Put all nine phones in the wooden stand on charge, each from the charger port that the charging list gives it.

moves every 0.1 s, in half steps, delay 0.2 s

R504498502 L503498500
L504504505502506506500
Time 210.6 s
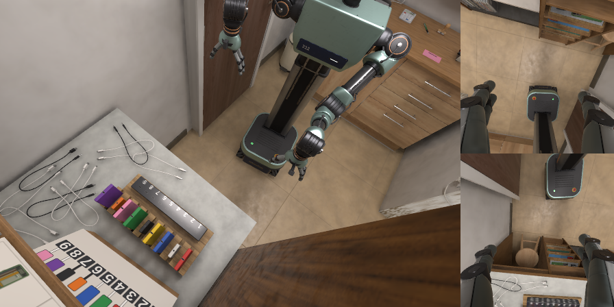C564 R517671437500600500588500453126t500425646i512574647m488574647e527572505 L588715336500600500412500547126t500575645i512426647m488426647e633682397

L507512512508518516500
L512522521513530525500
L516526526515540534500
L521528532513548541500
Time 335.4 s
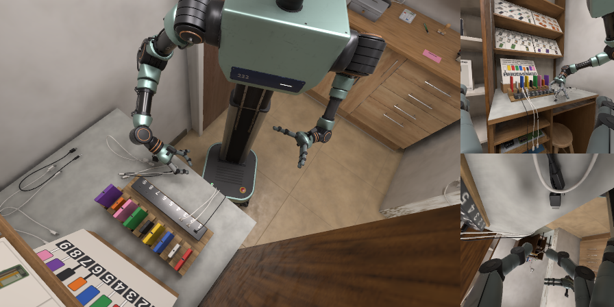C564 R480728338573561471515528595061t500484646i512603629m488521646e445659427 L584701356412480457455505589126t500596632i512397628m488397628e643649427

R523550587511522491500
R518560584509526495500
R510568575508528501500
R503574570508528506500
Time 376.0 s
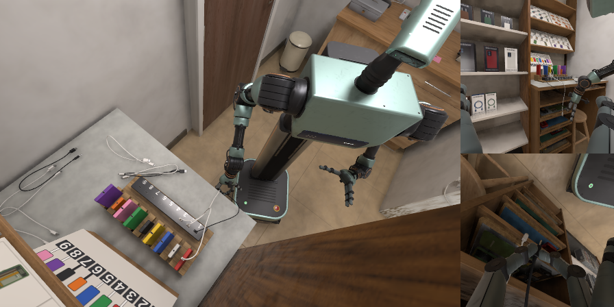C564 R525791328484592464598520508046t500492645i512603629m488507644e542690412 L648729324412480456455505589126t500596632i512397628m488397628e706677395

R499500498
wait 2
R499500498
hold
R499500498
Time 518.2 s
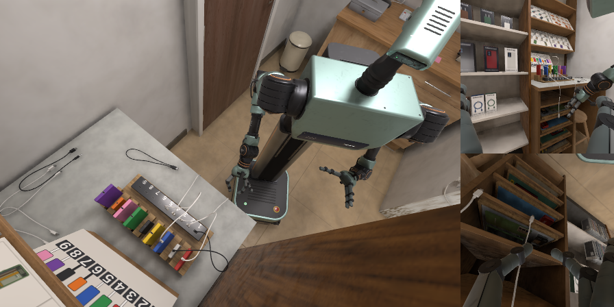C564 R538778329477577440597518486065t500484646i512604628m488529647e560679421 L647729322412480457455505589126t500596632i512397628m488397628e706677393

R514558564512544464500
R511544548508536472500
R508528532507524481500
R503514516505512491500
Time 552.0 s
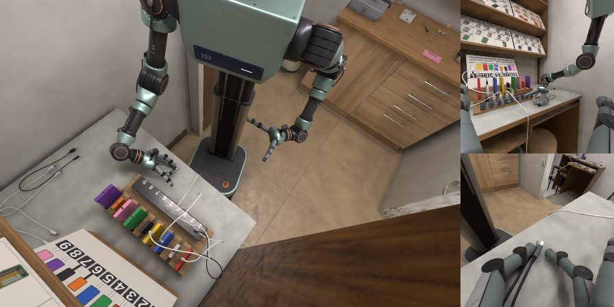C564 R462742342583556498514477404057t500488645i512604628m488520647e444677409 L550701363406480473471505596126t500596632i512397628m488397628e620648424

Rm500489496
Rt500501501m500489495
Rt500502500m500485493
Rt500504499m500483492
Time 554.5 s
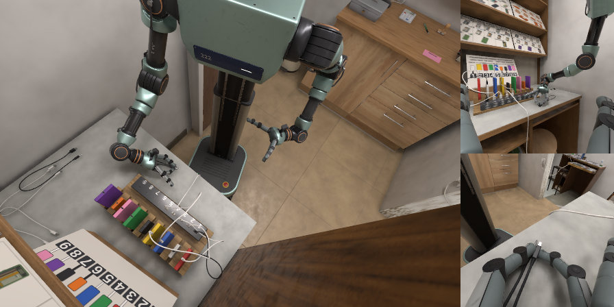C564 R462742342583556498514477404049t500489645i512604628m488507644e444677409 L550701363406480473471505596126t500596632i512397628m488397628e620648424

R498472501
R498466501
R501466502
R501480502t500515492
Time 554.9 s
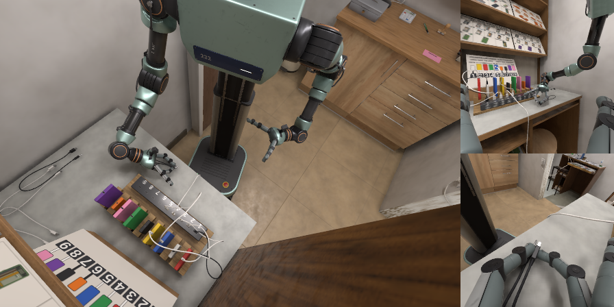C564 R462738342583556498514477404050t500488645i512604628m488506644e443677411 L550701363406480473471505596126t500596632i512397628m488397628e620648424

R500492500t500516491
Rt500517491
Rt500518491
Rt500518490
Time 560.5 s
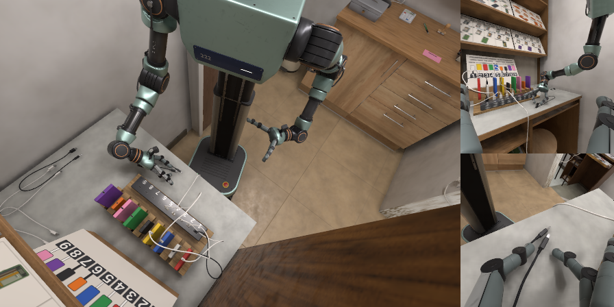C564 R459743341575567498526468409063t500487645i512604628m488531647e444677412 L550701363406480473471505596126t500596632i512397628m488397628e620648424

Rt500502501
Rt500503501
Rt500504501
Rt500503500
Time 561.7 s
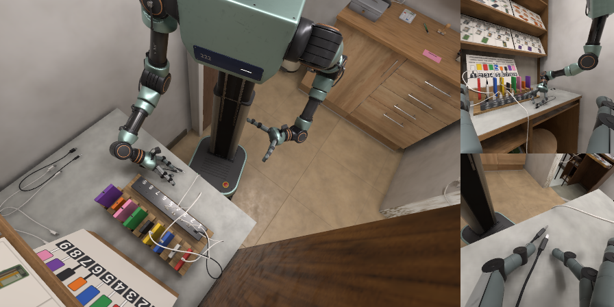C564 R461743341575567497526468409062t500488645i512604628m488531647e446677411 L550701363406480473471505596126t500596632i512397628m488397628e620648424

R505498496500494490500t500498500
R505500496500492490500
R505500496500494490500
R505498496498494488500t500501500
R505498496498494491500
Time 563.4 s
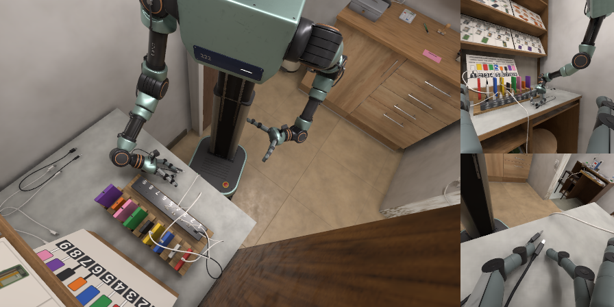C564 R463743339582558503529463412057t500488645i512604628m488520647e444676403 L550701363406480473471505596126t500596632i512397628m488397628e620648424

Rm500491498
Rm500491498
Rm500488496
Rt500503498m500486494
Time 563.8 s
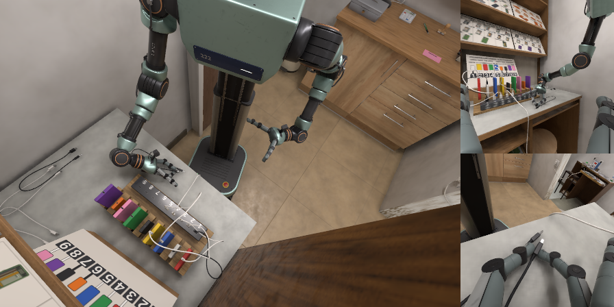C564 R463743339582558503529463412051t500487646i512604628m488507644e444676403 L550701363406480473471505596126t500596632i512397628m488397628e620648424

Rt500506497m500485493
Rt500510494m500486491
Rt500513493m500488492
hold
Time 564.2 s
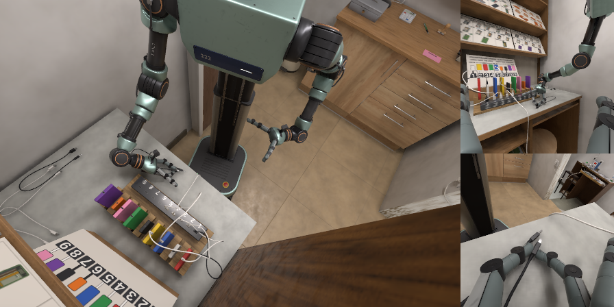C564 R463743339582558502529463412050t500486646i512604628m488503644e444676403 L550701363406480473471505596126t500596632i512397628m488397628e620648424

hold
Rt500501501m500492494
Rt500504501m500487492
Rt500508499
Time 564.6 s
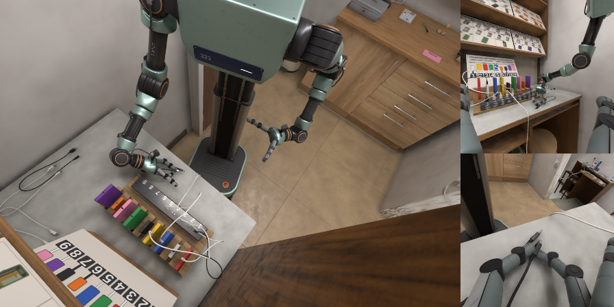C564 R463743339582558503529463412049t500488644i512604628m488504643e444676403 L550701363406480473471505596126t500596632i512397628m488397628e620648424

Rt500513496m500488493
Rt500517493
hold
Rt500513493m500487492
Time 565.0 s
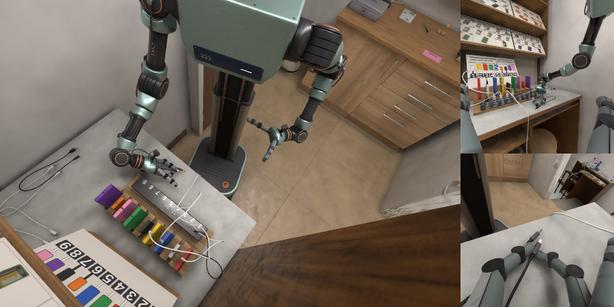C564 R463743339582558503529463412050t500487646i512604628m488503643e444676403 L550701363406480473471505596126t500596632i512397628m488397628e620648424

hold
hold
hold
hold
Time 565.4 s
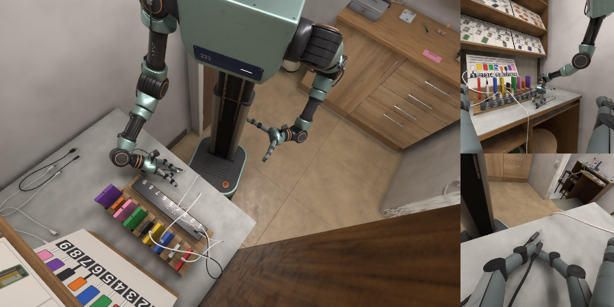C564 R463743339582558503529463412047t500490645i512604628m488506643e444676403 L550701363406480473471505596126t500596632i512397628m488397628e620648424

R499474498503504497500
R500446497506508495500
R505420506518516490500
R512400514531524484500
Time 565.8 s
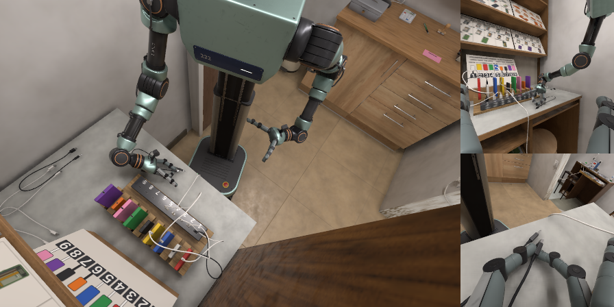C564 R463741338582557502527464411047t500490645i512604628m488506643e444676404 L550701363406480473471505596126t500596632i512397628m488397628e620648424

R519390520543530477500
R526388525551530471500
R530388530557526468500
R533386530563522466500
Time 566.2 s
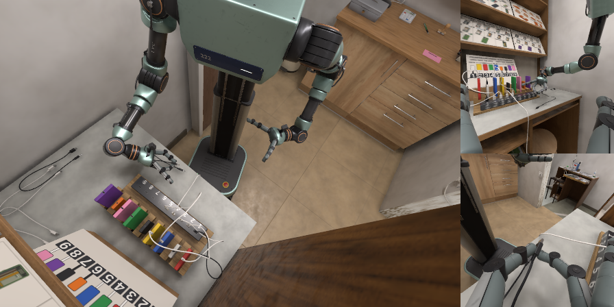C564 R466720340588548499508482402047t500490645i512604628m488506643e443677414 L550701363406480473471505596126t500596632i512397628m488397628e620648424

R534386529563518466500
R533388527561512467500
R533386524560506469500
R532388520554500471500
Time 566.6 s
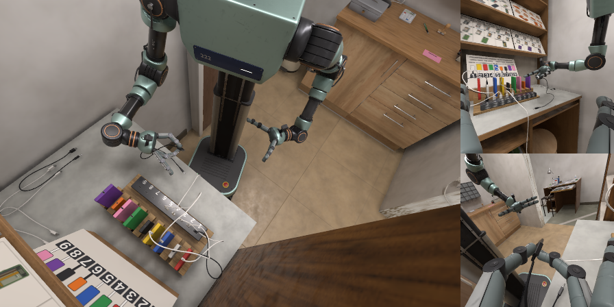C564 R473696346596528499492525404047t500490645i512604628m488506643e442677422 L550701363406480473471505596126t500596632i512397628m488397628e620648424

R534386519551496473500
R534384516545494476500
R534384513537492479500
R533384514533490480500
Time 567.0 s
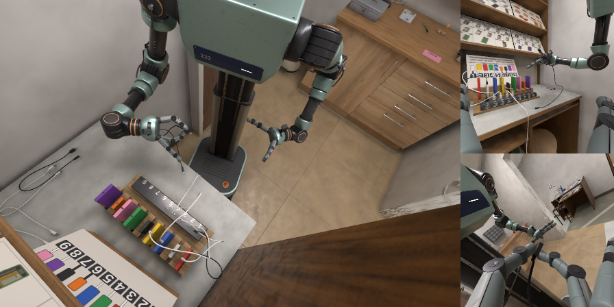C564 R480671351600507505500563422047t500490645i512604628m488506643e443677424 L550701363406480473471505596126t500596632i512397628m488397628e620648424

R531384516528490484500
R531384518524488485500
R530384524523488486500
R530388527521490491500
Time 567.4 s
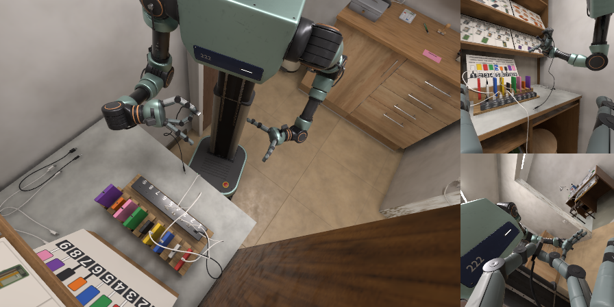C564 R487649354599493510512578439047t500490645i512604628m488506643e448678420 L550701363406480473471505596126t500596632i512397628m488397628e620648424

R532394536526494494500
R535414542533498496500
R532484533535504502500
R528556515534508506500
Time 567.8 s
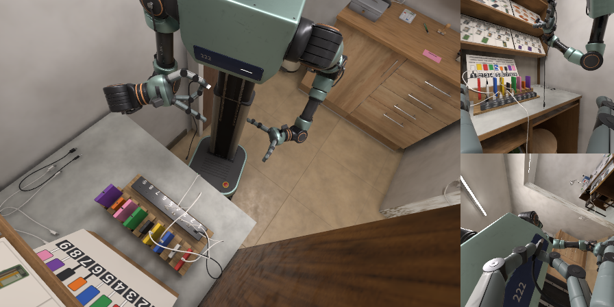C564 R495621361597483516523588457047t500490645i512604628m488506643e456679412 L550701363406480473471505596126t500596632i512397628m488397628e620648424

R519596492524516516500
R510608474516522528500
R496610464513526534500
R490612459513526534500
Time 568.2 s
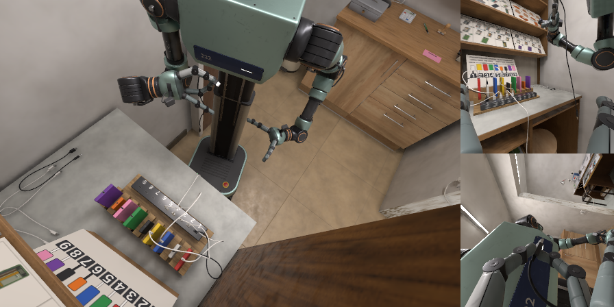C564 R501627364599485505515596477047t500490645i512604628m488506643e467679423 L551701363406480473471505596126t500596632i512397628m488397628e620648424

R485608460515526534500
R482608460518528532500
R481606458521530529500
R478604458523530525500
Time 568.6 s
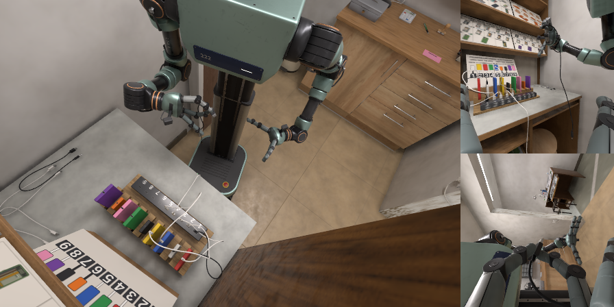C564 R500652355598510486488598488047t500490645i512604628m488506643e465678432 L550701363406480473471505596126t500596632i512397628m488397628e620648424

R475606458525532524500
R474608459529534523500
R474608462532534520500
R472608463534536519500
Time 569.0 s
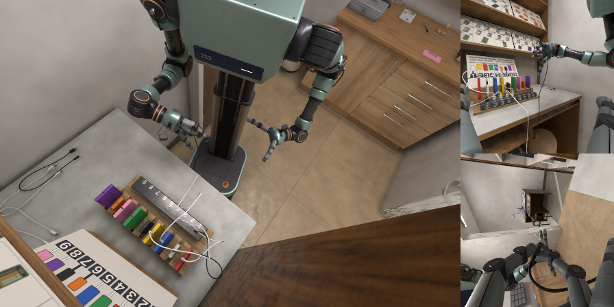C564 R495677345589532468469595509047t500490645i512604628m488506643e467677436 L550701363406480473471505596126t500596632i512397628m488397628e620648424

R469608463537538516500
R462600461541540512500
R448586450548546507500
R435560437548550502500
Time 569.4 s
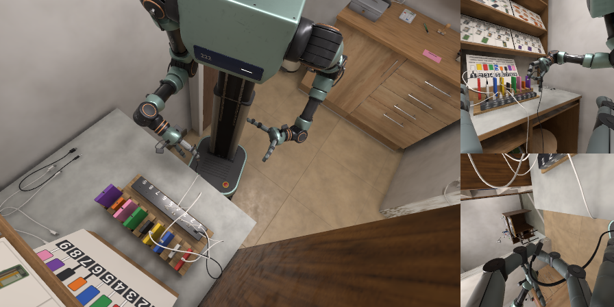C564 R489701337574552458464584541047t500490645i512604628m488506643e472677435 L550701363406480473471505596126t500596632i512397628m488397628e620648424

R423530426546550496500
R415504417541548490500
R413496414532544489500
R418502414525536490500
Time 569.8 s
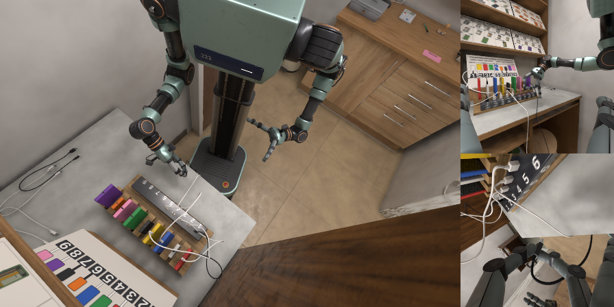C564 R475715324559568456485562577047t500490645i512604628m488506643e467679424 L551701363406480473471505596126t500596632i512397628m488397628e620648424

R433528423518526493500
R453552437509516495500
R471556459504510499500
R486544483
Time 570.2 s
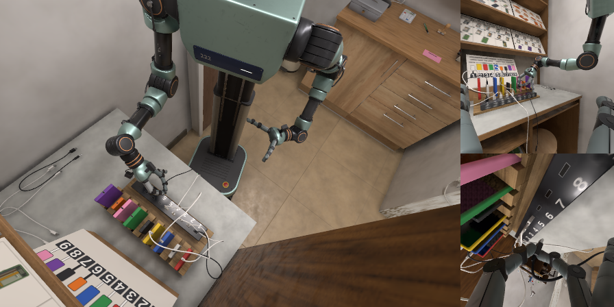C564 R458718305553573456512545589047t500490645i512604628m488506643e453678406 L550701363406480473471505596126t500596632i512397628m488397628e620648424

R497526497
R500508503
hold
hold
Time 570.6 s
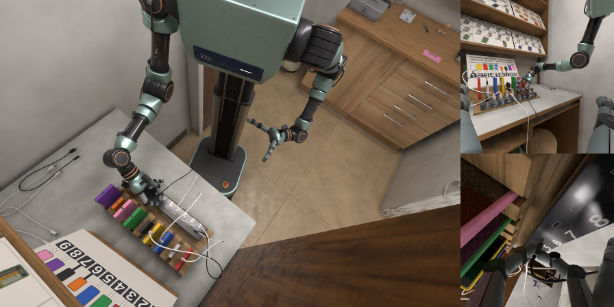C564 R453728299551573455516543589047t500490645i512604628m488506643e450676400 L550701363406480473471505596126t500596632i512397628m488397628e620648424

hold
hold
hold
hold
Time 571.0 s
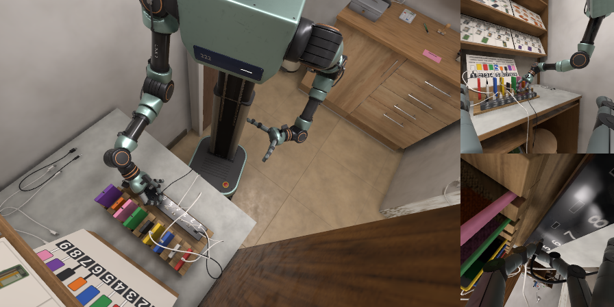C564 R453728299551573455516543589047t500490645i512604628m488506643e450676400 L550701363406480473471505596126t500596632i512397628m488397628e620648424

hold
hold
hold
hold
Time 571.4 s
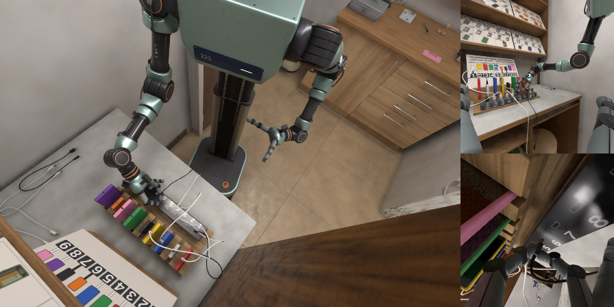C564 R453728299551573455516543589047t500490645i512604628m488506643e450676400 L550701363406480473471505596126t500596632i512397628m488397628e620648424

hold
hold
hold
hold
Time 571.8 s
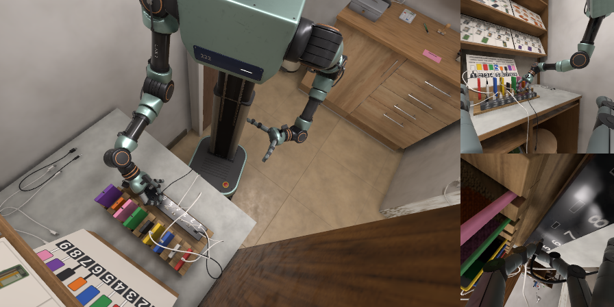C564 R453728299551573455516543589047t500490645i512604628m488506643e450676400 L550701363406480473471505596126t500596632i512397628m488397628e620648424

hold
hold
hold
R496502501503496497500
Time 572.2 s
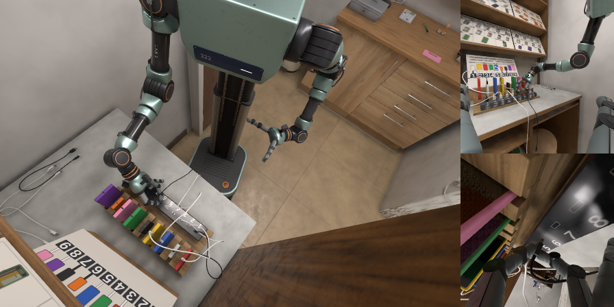C564 R453728299551573455516543589047t500490645i512604628m488506643e450676400 L550701363406480473471505596126t500596632i512397628m488397628e620648424

R494506502503492495500
R496508501
R498508501500498500500
R498506501
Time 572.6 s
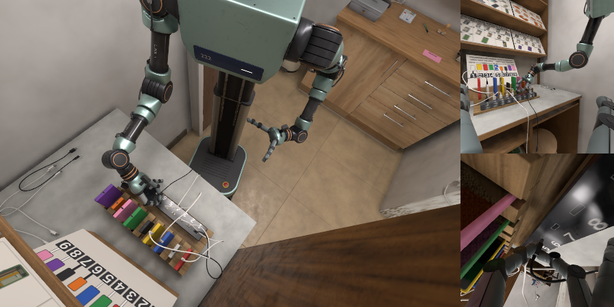C564 R453729300554573458514542590047t500490645i512604628m488506643e448675398 L550701363406480473471505596126t500596632i512397628m488397628e620648424

R500506503
R500508503
R498512501
R500514500
